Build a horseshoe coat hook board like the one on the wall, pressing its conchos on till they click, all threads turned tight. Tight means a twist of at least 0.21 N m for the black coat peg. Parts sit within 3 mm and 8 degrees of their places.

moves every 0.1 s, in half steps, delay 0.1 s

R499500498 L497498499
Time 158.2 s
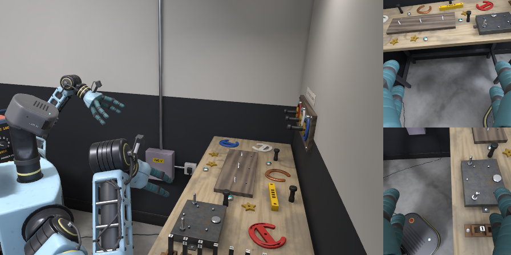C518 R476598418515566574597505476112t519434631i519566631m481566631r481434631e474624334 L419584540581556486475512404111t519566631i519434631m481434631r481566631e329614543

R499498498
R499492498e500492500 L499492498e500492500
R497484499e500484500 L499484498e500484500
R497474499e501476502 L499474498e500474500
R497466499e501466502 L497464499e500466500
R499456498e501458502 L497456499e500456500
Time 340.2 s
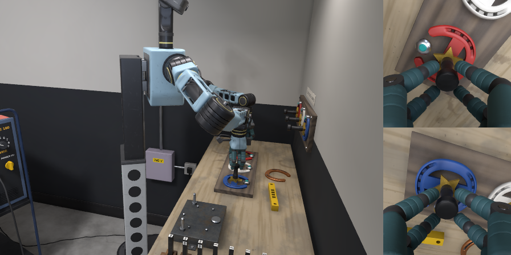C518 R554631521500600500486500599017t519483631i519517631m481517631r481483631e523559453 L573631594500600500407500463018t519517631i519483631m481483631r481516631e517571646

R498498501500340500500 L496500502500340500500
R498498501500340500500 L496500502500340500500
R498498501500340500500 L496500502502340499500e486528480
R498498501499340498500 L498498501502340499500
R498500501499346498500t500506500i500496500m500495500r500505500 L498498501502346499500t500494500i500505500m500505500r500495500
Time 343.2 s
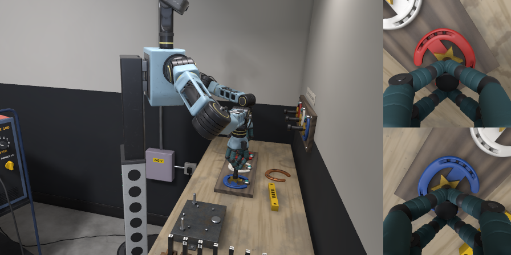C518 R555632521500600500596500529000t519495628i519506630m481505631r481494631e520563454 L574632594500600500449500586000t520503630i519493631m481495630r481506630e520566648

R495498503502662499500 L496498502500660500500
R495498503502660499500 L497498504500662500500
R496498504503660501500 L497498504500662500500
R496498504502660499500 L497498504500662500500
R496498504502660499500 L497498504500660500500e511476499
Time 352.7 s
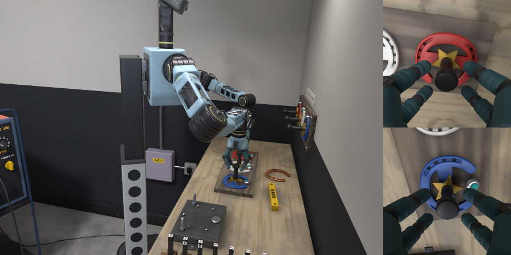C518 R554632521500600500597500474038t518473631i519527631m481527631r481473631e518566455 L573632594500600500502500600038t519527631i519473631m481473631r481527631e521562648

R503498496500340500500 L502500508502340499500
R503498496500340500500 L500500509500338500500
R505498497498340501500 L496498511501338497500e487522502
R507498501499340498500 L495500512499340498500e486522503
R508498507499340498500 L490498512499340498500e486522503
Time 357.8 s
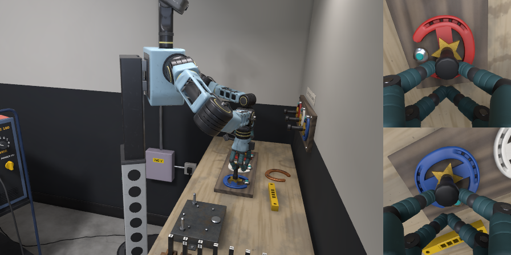C518 R558632518500600500570500572021t517481629i519518630m481505631r481496630e522560453 L576632598500600500414500550020t518518629i519481630m481495630r481504630e518567649

R473498496500652500500 L512498483500654500500
R473498500500652500500 L508498480500654500500e521476478
R471498505501652502500 L503498479500654500500e520476481
R474498511501654502500e488512499 L497498477500652500500e518478482
R476498514501652502500 L494498479500650500500e514482484
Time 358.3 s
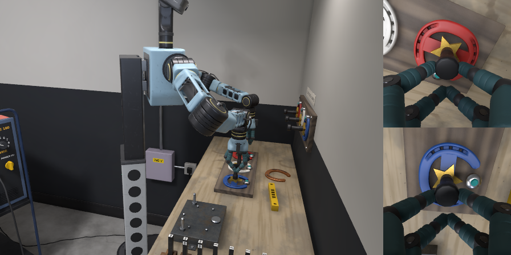C518 R553632516500600500597500476021t517481629i519518630m481505631r481496630e518559451 L578632594500600500501500600020t518518629i519481630m481495630r481504630e522562646

R479498517500644500500 L488498481502642499500e510488488
R483498520500630500500 L486498485502630499500e509490491
R488498517500606500500 L486498489502606499500e505490497
R492498515502584499500 L487498493500584500500e505490497
R493498513502566499500t502538474i499448447 L488498495500566500500
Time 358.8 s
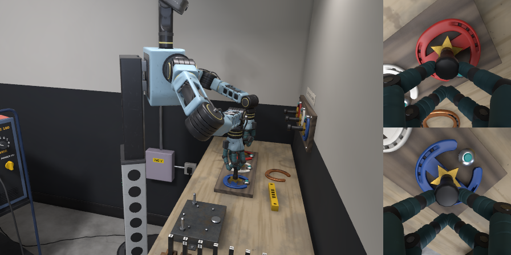C518 R550632519500600499542499409021t517481629i519518630m481505631r481496630e515564452 L576632590500600500578500563020t518518629i519481630m481495630r481504630e524560644

R495498512502554499500 L489498496500554500500
R496498511503548501500 L490498498500548500500
R498498510500546500500 L490498498500546500500
R498498510500546500500 L491498500500546500500
R499498512500546500500 L491498500500546500500
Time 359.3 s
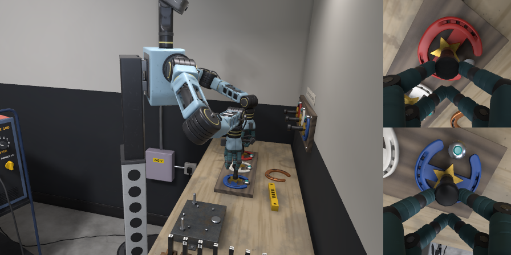C518 R549632521500600500507500400021t519481629i519518630m481505631r481496630e514567454 L575632590500600500595500531020t518518629i519481630m481495630r481504630e524558644

R498498510502546499500 L489498501502546499500
R500498509502544499500 L489498501501544497500
R500498509502536499500 L492498502499536498500
R499498507500526500500e488522511 L492498502499526498500
R498498505500516500500 L495498503500516500500
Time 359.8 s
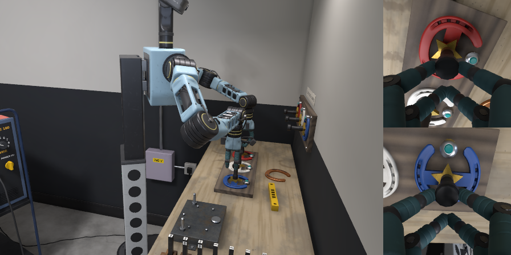C518 R550632522500600500478500402021t519482629i519518630m481505631r481496630e511572456 L574632589500600500600500502020t519518629i519481630m481495630r481504630e524558645

hold
L496498502
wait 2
Rt500522490i499465479m500467474r500533475 Lt500478490i499535480m500533475r500467475
Rt500499500i500499500m500501500r500501500 Lt499500500i500501500m500499500r500499500
Rt500498500i500502500m500502500r500498500 Lt500502500i500498500m500498500r500502500
Rt500496500i500504500m500504500r500496500 Lt500503500i500496500m500496500r500504500
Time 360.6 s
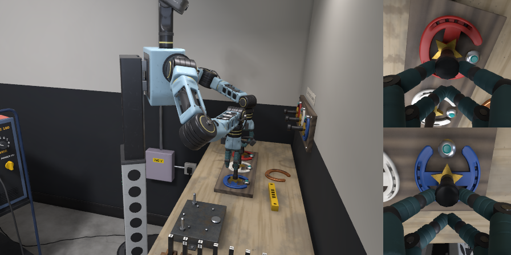C518 R550632522500600500475500403022t519481629i519520630m481506631r481495631e511573457 L573632589499600500600501499022t519519630i519481630m481494631r481504631e524558645

Rt500490501i500509500m500514500r500485500 Lt500510500i500490500m500486499r500515499
Rt500488501i500510500m500519500r500481500 Lt500512501i500488500m500482500r500520500
Rt500494501i500507500r500483500 Lt500508501i500494500
Rt500502501i500500501 Lt500499500i500501500
Lt500496500m500496500r500505500
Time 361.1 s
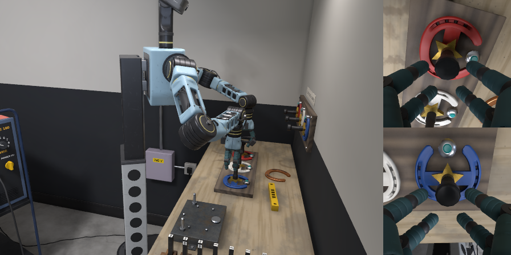C518 R550632522500600500474500403045t519470630i519530631m481524631r481476631e511573457 L573632589500600500600500498046t519532631i519470630m481476631r481524631e524558645

Ri500497500 Lm500498500
Rt500501500i500498500r500499500
hold
hold
R498486501 L498486501
R498472501t500505500i500495500m500495500r500505500 L497472504499498498500
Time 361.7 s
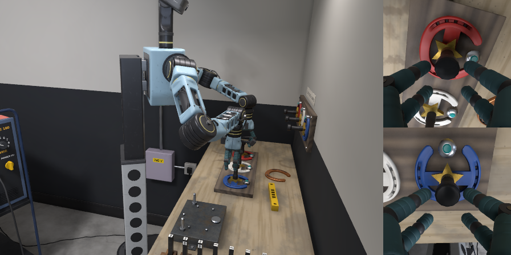C518 R550632522500600500474500403037t519473631i519527631m481527631r481473631e511573457 L573632589500600500600500498038t519527631i519473631m481473631r481527631e524558645

R497448504500490500500 L492454515501490497500
R499430507500478500500t500505500i500495500m500495500 L483444533502478495500
R501428511500450500500t500505500i500495500m500495500r500505500 L469450567504454489500
R504438516500424500500t500505500i500495500m500495500r500504500 L456464600503430483500e452478605
R505460522500400500500i500495500r500504500 L443480632502410477500
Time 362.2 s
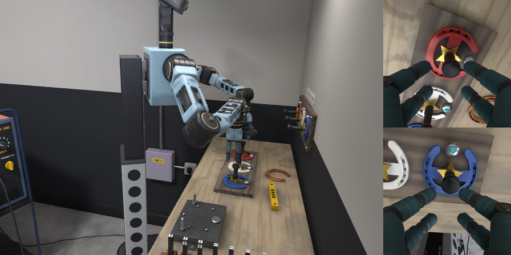C518 R550621523500600500490500401024t519480631i519521631m481521631r481479631e513571456 L571623595504600502599496513038t519527631i519473631m481473631r481527631e523555652

R507478528499384498500t500510496i500483494m500483494r500516494 L435492651498396474500
R507490528499374498500t500501500i500498500m500498500r500502500 L429498661495388471500
R507496528500370500500t500498501 L426500665491384469500
R509498527500368500500 L426502665487384466500
R509498527500368500500 L426508665485386465500
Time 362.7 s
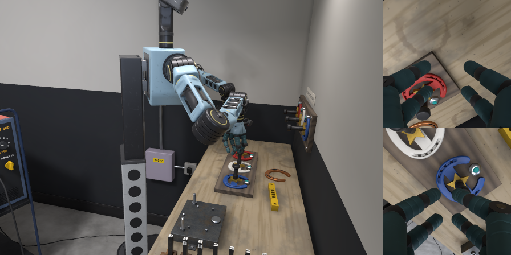C518 R552618529500600500571500430016t519483631i519515631m481515631r481484630e522570459 L558622628522597508557481580038t519527631i519473631m481473631r481527631e497552681

R510498529500368500500 L430522659480392465500
R510498529500368500500i500501500m500501500 L434534645481402467500
R509500527500368500500 L448538616484422472500
R509500527500368500500 L463532582487444479500
R511500526500368500500 L477520547492468488500
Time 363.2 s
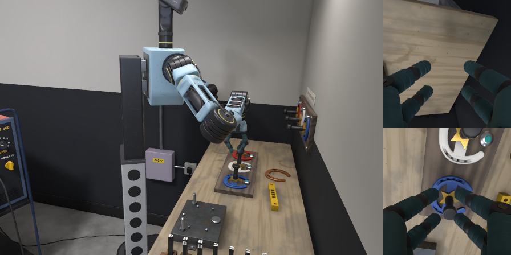C518 R554618534500600500600500504018t519483631i519517631m481517631r481483631e527570462 L547627654535593514499486599038t519527631i519473631m481473631r481527631e474550690

R511500526500368500500
R511500526500368500500
R509498527500368500500
R509498527500368500500 L497500499
R509498527500368500500
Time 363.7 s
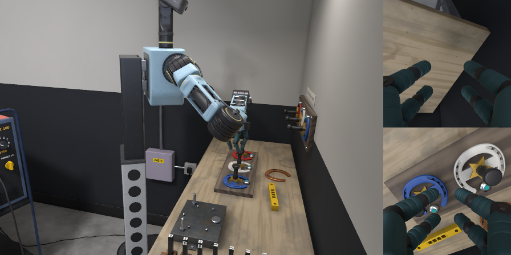C518 R556618540500600500559501581018t519483631i519517631m481517631r481483631e533570467 L546629658537592515489488599038t519527631i519473631m481473631r481527631e469548691

R509498527502368499500
R509500527502368499500
R509500527500368500500
R509498527500368500500
R509498527500368500500
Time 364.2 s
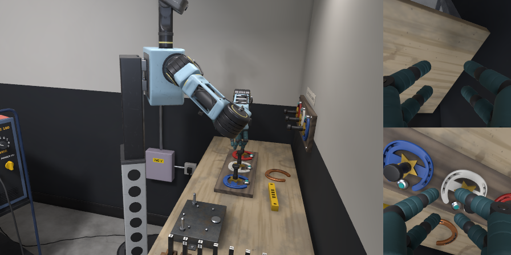C518 R559618545500600500473500596018t519483631i519517631m481517631r481483631e539568471 L546629658537592515489488599038t519527631i519473631m481473631r481527631e469548691

R509498527500368500500
R509500527500368500500
R510498524499368498500
R510498524502366499500
R509498527502366499500
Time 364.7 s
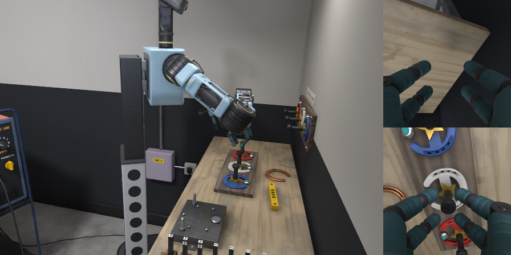C518 R561618551500600500408500539018t519483631i519517631m481517631r481483631e544566476 L546629658537592515489488599038t519527631i519473631m481473631r481527631e469548691

R509500527500368500500
R509500527500370500500
R509504522499380498500
R507510519500396500500
R503520514500424500500
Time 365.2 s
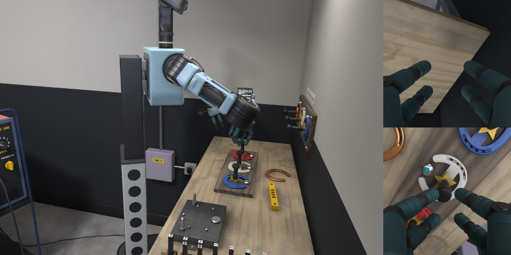C518 R563618556500600500415500448018t519483631i519517631m481517631r481483631e549563481 L546629658536592515489488599038t519527631i519473631m481473631r481527631e469548691

R502526508502450499500
R500526504
R500522500502488499500
hold
hold
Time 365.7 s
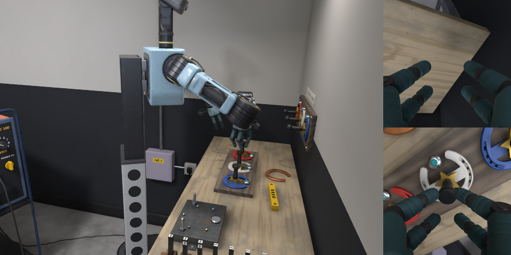C518 R564623558500600500428500431018t519483631i519517631m481517631r481483631e549564483 L546629658537592515489488599038t519527631i519473631m481473631r481527631e469548691

R497502499
hold
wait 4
R500500496
L498498496
hold
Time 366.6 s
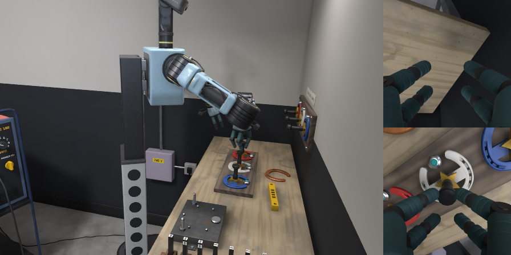C518 R564623558500600500428500430018t519483631i519517631m481517631r481483631e549564482 L546629658537592515489488599038t519527631i519473631m481473631r481527631e469548691

hold
hold
R497504499 L499500498
R497512499
R499526498
R499536498t500505500i500495500m500495500r500504500
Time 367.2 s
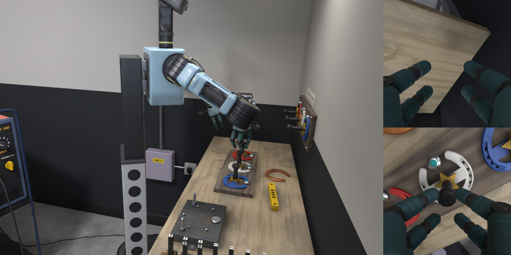C518 R564624557500600500428500430018t519483631i519517631m481517631r481483631e549564482 L546629658537592515489488599038t519527631i519473631m481473631r481527631e469548691

R499536498
R496530497t500505500m500495500r500504500 L499498498
R498518496t500505500i500495500m500495500r500504500
Rt500505500i500495500m500495500r500504500
Rt499500500i500495500m500495500r500504500
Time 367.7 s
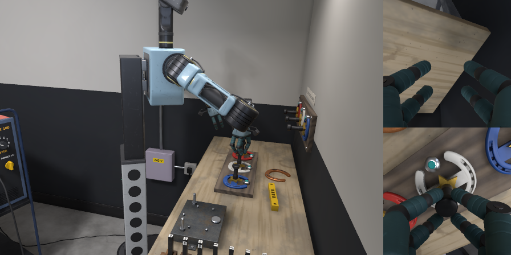C518 R564630557500600500428500430007t519489631i519512631m481512631r481488631e548566483 L546629658536592515489488599038t519527631i519473631m481473631r481527631e469549691

R497502499500502500500t500501500i500499500m500499500r500501500
R497502499500520500500t500509496i500488494m500488494r500511495
R499502498500542500500t500517492i500478487m500477487r500522488
R499500498500580500500t500521488i500471481m500470480r500530481
R499498498500614500500m500473482r500527483
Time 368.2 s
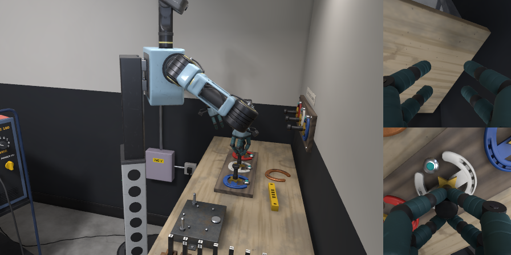C518 R564631557500600500422500437000t519494630i519506630m481506630r481492630e548567483 L546629658537592515489488599038t519527631i519473631m481473631r481527631e469549691

R499498498500640500500t499512494i500481489m500481489r500518490
R499498498500652500500t499513494i500479488m500480488r500520489
R499498498500658500500t499515492i500476485m500477485r500523486
R499498498500660500500t499517491i500474483m500474483r500525484
R499498498500662500500
